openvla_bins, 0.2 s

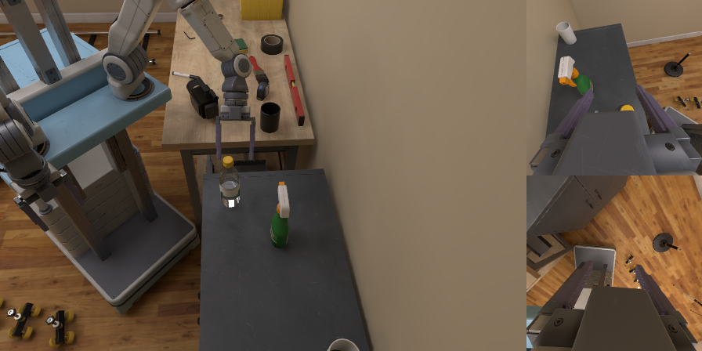R -472 89 829, -4 62 78, -64 59 -50, 80. L -79 -56 998, -2 99 11, -100 -2 -3, 80. Camera 1015, 4 -62 -78

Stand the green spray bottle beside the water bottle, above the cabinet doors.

128 128 128 128 128 128 255 141 134 123 134 127 127 255
